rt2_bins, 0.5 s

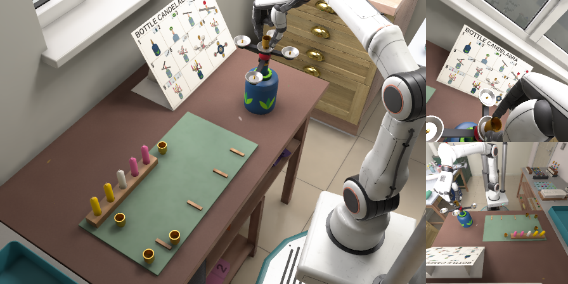R 472 -343 1061, 1 0 -100, 91 -43 1, 11, tips 22 44 176, 22 89 178, 9 64 90, -14 60 80, -31 60 72. Camera 187 834 1934, 24 -62 -75, -93 -37 1

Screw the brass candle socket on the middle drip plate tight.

0 128 128 128 128 128 128 247 111 131 129 143 126 129 128 127 131 128 128 131 129 127 130
